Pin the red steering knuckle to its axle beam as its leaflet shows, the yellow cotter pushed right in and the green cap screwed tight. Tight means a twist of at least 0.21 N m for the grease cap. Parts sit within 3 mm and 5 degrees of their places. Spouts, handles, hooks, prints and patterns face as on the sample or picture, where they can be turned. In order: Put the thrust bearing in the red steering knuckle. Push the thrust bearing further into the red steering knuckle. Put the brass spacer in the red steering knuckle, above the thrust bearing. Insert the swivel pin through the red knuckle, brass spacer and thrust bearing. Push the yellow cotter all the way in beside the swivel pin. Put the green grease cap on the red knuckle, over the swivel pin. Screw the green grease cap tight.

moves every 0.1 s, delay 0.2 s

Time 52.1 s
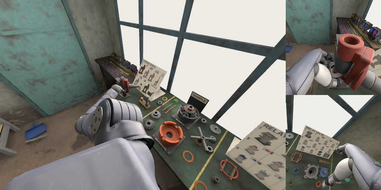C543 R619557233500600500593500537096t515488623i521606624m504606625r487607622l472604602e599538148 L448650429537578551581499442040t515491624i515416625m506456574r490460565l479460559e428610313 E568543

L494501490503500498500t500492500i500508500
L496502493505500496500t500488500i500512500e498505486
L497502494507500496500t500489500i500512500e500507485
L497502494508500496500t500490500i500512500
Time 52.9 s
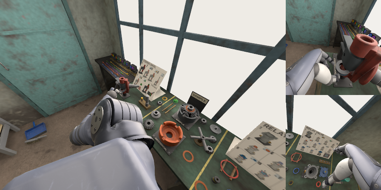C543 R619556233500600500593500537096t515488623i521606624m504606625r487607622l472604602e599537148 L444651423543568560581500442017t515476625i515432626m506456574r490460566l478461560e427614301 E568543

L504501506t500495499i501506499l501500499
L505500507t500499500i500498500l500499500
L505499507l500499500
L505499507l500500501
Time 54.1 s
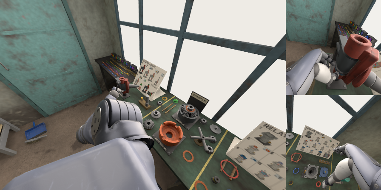C543 R619556233500600500593500537096t515488623i521606624m504606625r487607622l472604602e599537148 L447651428545564562581500442011t515472624i515434625m506456574r490460566l479461560e431616305 E568543

hold
L499500498t500498500m500500497r500500497l501500497
L497500496m500500497r500500497l500500498
L494500492m500500497r500499498
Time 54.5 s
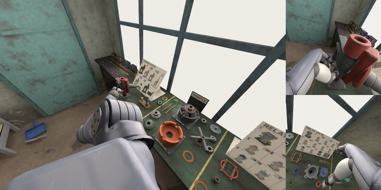C543 R619556233500600500593500537096t515488623i521606624m504606625r487607622l472604602e599537148 L447651428545564562581500442005t516468623i516438624m506456572r490460564l479461558e431616305 E568543

L492499488t499505501i499496501m500500502r500500502l500500502
L492499487m500500502r500501503l500500502
L493500490i499496501r500501503
L496500495m500500502r500500502l500500502
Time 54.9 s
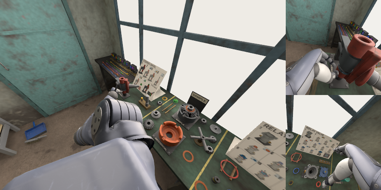C543 R619556233500600500593500537096t515488623i521606624m504606625r487607622l472604602e599537148 L445651425545565562581500442005t516468624i516439624m506456569r490460562l479461556e429616301 E568543

L498500498
Lm500500502r500499501e498498499
Lm500500502
hold
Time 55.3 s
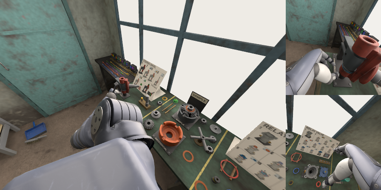C543 R619556233500600500593500537096t515488623i521606624m504606625r487607622l472604602e599537148 L443651422545564562581500442011t515472624i515435625m507456573r490460565l479461559e428615299 E568543

Lt500501500i500498500
Lt500509502i499488502
Lt500522502i499478502
Lt500534500i499467499
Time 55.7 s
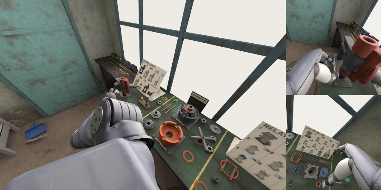C543 R619556233500600500593500537096t515488623i521606624m504606625r487607622l472604602e599537148 L443651422545564562581500442012t515472624i515433625m507456574r490460566l479461559e427615299 E568543

Lt501528498i501474497
Lt500520496i501482496
hold
hold
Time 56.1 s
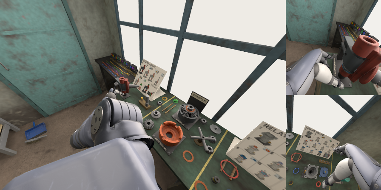C543 R619556233500600500593500537096t515488623i521606624m504606625r487607622l472604602e599538148 L443651422545564562581500442062t515506625i514400625m507456575r490460566l479461559e427615299 E568543

hold
L504497496500500501500t500488501i500508501
L510493491499501501500t500484500i500512501
L520487483498503502500t500485497i500511500e494497489
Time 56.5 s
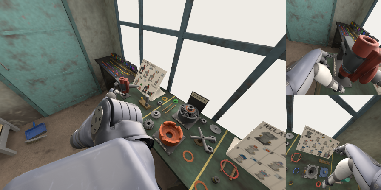C543 R619556233500600500593500537096t515488623i521606624m504606625r487607622l472604602e599538148 L443651422545565562581500442070t515512623i515397624m507456575r490460566l479461559e427615299 E568543

L528482476498505503500t500489491e493496486
L534479473497505504500t500495494i500507489e494497486
L539478472497506505500t500497495i500505493e496497491
L542479473497506505500t500498496i500504492e498498496
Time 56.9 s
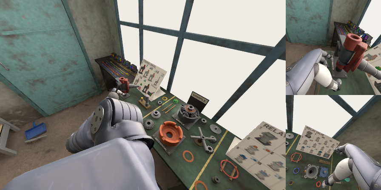C543 R619556233500600500593500537096t515488623i521606624m504606625r487607622l472604602e599538148 L453645414545568558579501438044t515492619i515410625m507456575r490460566l479461559e426615294 E568543

L544480476496506504500t500496497i500500501e500500503
L547482479496506504500t501491497i501507501m500500498r500500499l500500499e503501510
L549484481496506505500t500498499i500502500m499500500r500500501l501500500e506503517
L550486483496506505500t500496499i500506497m500500498r500500499l500500499e510505523
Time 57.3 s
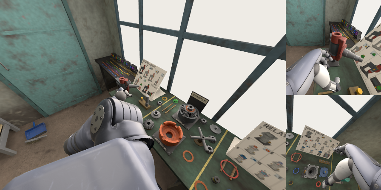C543 R619556233500600500593500537096t515488623i521606624m504606625r487607622l472604602e599537148 L471636402544574551573503432037t515488614i515416618m507456574r490460566l479461559e425614292 E568543

L552488486496507504500t500493499i501509497m500500497r500500497l501500497e514506529
L553490489496507504500t501489498i502512497e518505535
L553493492496506505500t500506500i500494498m500500502r500500502l500500501e523505539
L554496496496506505500r500500502l500500502e529504541
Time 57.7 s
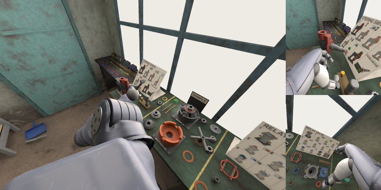C543 R619557233500600500593500537096t515488623i521606624m504606625r487607622l472604602e599538148 L493630395543579543566504425025t515481612i516426616m506456572r490460564l479461557e430616301 E568543

L554500499496507505500e533503541
L554504503496507505500m500500501r500500501l500500501e536501540
L553507507496507505500e539499537
L551512511495507505500e540497532
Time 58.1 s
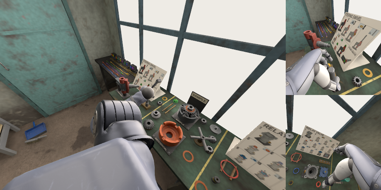C543 R619557233500600500593500537096t515488623i521606624m504606625r487607622l472604602e599537148 L516630392540585534558505419036t515488613i516418614m506456574r490460565l479461559e442618319 E568543

L549517515495508506500e540497527
L545522520496508506500e539497522
L541527524496507505500e537497518
L534532527495507505500
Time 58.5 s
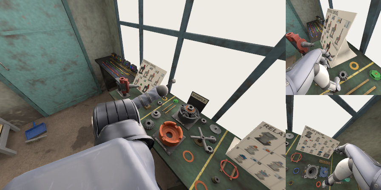C543 R619557233500600500593500537096t515488623i521606624m504606625r487607622l472604602e599538148 L538636398535590525549505413037t515489613i515417614m506456574r490460566l479461559e459617333 E568543

L528535530495507505500
L522538532496507504500
L517540532496507504500
L512539529497506504500
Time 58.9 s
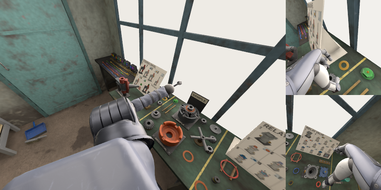C543 R619556233500600500593500537096t515488623i521606624m504606625r487607622l472604602e599538148 L552650410529594515540502408037t515489613i515417614m506456574r490460566l479461559e475616340 E568543

L509535525498505503500
L505528515
L502520505499501500500
L500511500
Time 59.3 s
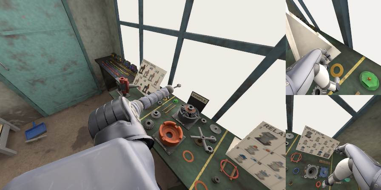C543 R619556233500600500593500537096t515488623i521606624m504606625r487607622l472604602e599537148 L557665421524597508532500405037t515489613i515417614m506456574r490460566l479461559e489613342 E568543

hold
hold
hold
L499506501
L498510501
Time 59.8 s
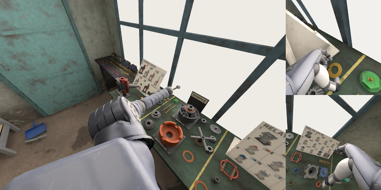C543 R619556233500600500593500537096t515488623i521606624m504606625r487607622l472604602e599538148 L557669422524597508532500405037t515489613i515417614m506456574r490460566l479461559e492613342 E568543

L499510500
L499508500
L500507500
L500506500t500496496i500504494
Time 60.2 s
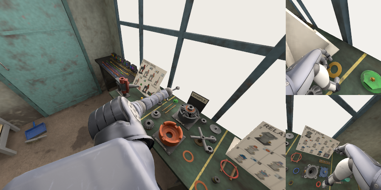C543 R619556233500600500593500537096t515488623i521606624m504606625r487607622l472604602e599538148 L557672422525597508532500405037t515489613i515417614m506456574r490460566l479461559e492614341 E568543

L500505500t501494494i501505493
L499507500i501505495
L500506501t501497497i501504498
L500505500t500499500i500502500
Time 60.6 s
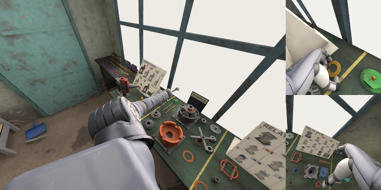C543 R619556233500600500593500537096t515488623i521606624m504606625r487607622l472604602e599538148 L557675422525597508532499405032t516486609i516421609m506456574r490460566l479461559e493614341 E568543

Lt500494500i501507499m500500498r500500498l500500498
Lt499489499i501512497m500500497r500500497l501500497
Lt500488498i502513496m500500497
L499505500t500487498i502513496m500500497r500500497l501499497
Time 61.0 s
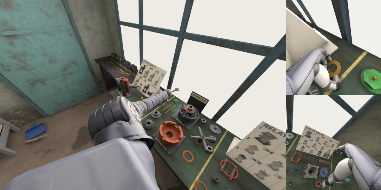C543 R619556233500600500593500537096t515488623i521606624m504606625r487607622l472604602e599538148 L557676423525597508532500405030t517484607i516421608m506456574r490460566l479461559e494614341 E568543

Lm500500497r500500497
Lm500500497l500500498
L499504500m500500497r500500497l500500498
L499501500
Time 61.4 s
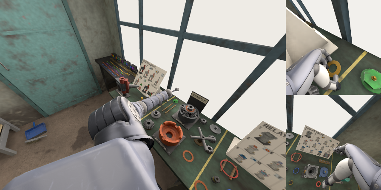C543 R619557233500600500593500537096t515488623i521606624m504606625r487607622l472604602e599538148 L557676423525596508532499405030t517484607i517422608m506456569r491460561l479460555e494614342 E568543

L499496500m500500497r499499497l500499498
L499487498
L499477495501499500500t500487497m500500497l500499498
L497467486501498500500r500499498e481500502
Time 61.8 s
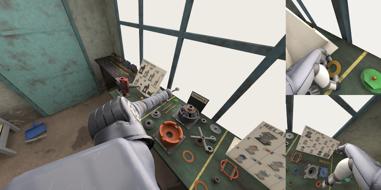C543 R619557233500600500593500537096t515488623i521606624m504606625r487607622l472604602e599537148 L556674422525597507532499405030t516484608i517422608m506456566r490459558l479460553e493614341 E568543

L494461476500496500500e476501501
L491458471500495500500m500499499r500499499l500499499e475501500
L487458470500494500500
L479459471499494500500
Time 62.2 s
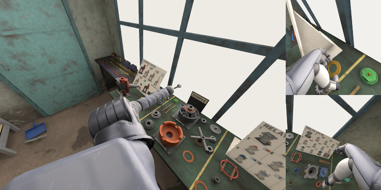C543 R619556233500600500593500537096t515488623i521606624m504606625r487607622l472604602e599537148 L555660415524597510536500407030t516484608i517422608m506456564r490459556l478459551e486614341 E568543

L472461473499494500500r500498500
L466465477499494500500
L460469481499494500500
L455474485500494500500e464494495
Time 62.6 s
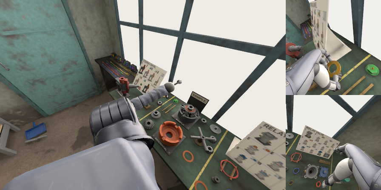C543 R619557233500600500593500537096t515488623i521606624m504606625r487607622l472604602e599537148 L545643403524596512544500410030t516484608i517422608m506455563r490457556l478458551e474615341 E568543

L451478488500494501500
L449482492499494501500
L447486495499494500500
L446489498500495500500
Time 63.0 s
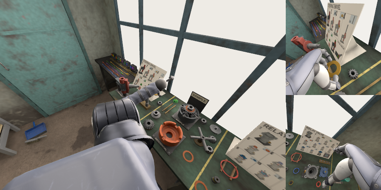C543 R619557233500600500593500537096t515488623i521606624m504606625r487607622l472604602e599538148 L525632397522596514552500414030t516484608i517422608m506455563r490456556l478458551e459613338 E568543

L446492501500495501500e467498479
L446495504500495501500e470497479
L446497505500494500500e474499476
L446498507500494500500e477499476
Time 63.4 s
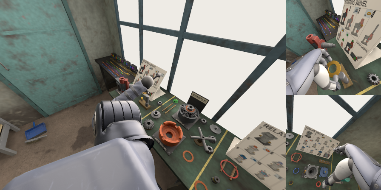C543 R619557233500600500593500537096t515488623i521606624m504606625r487607622l472604602e599538148 L502628397521597515558500419030t516484608i517422608m506455563r490456556l478458551e445613330 E568543

L446500509500495501500e480498478
L447502512500495501500e483498480
L447503514500494500500e486497483
L448505516500494500500e488497487
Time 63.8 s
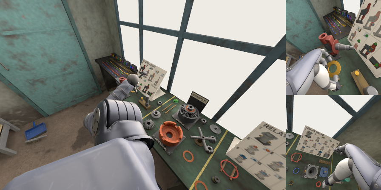C543 R619556233500600500593500537096t515488623i521606624m504606625r487607622l472604602e599538148 L478628400520597516564500423030t516484608i517422608m506455563r490456556l478458551e434612319 E568543

L450506518500494501500e491496492
L452507521500493501500e494495499
L455507525501492500500e497495505
L464508529501492500500e502495514
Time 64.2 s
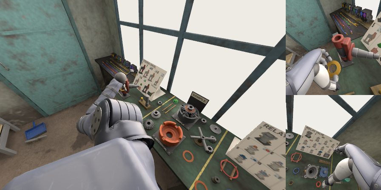C543 R619557233500600500593500537096t515488623i521606624m504606625r487607622l472604602e599538148 L456630408519597518571499429030t516484608i517422608m506455563r490456556l478458551e429611314 E568543

L475507531501492501500e506493520
L490504525501494501500
L501501516
L504499507
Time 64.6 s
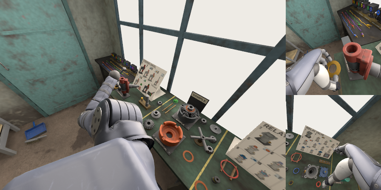C543 R619556233500600500593500537096t515488623i521606624m504606625r487607622l472604602e599538148 L442633420516597520578500438030t516484608i517422608m506455563r490456556l478458551e429608319 E568543

hold
L501499500
Lt502487497i501513496
hold
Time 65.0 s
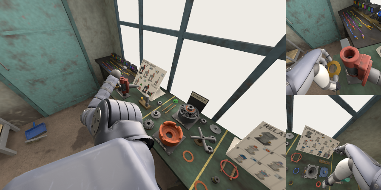C543 R619557233500600500593500537096t515488623i521606624m504606625r487607622l472604602e599538148 L443633423516597521579500439030t516484608i517422608m506455563r490456556l478458551e431607323 E568543

hold
L502500502498499500500
L504501504497499500500
L505501505497500500500
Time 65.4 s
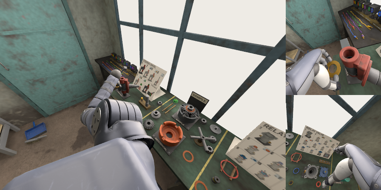C543 R619557233500600500593500537096t515488623i521606624m504606625r487607622l472604602e599538148 L443633423516597520579500439030t517484608i516422608m506455563r490456556l478458551e431607323 E568543

L505501505
L505499506
L505499506
L506499508
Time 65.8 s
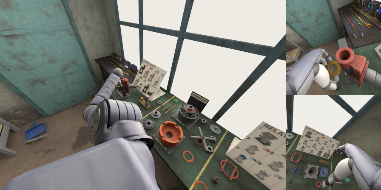C543 R619557233500600500593500537096t515488623i521606624m504606625r487607622l472604602e599538148 L445634426516597517579498439030t517484608i516422608m506455563r490456556l478458551e433606326 E568543

L507500510
L507500510
L506500508
L504499504
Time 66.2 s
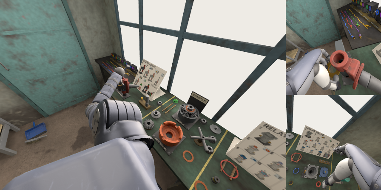C543 R619557233500600500593500537096t515488623i521606624m504606625r487607622l472604602e599538148 L448634429516597517579498439030t517484608i516422608m506455563r490456556l478458551e435605330 E568543

Lt499487496
hold
hold
L500498500t500494498i501507498
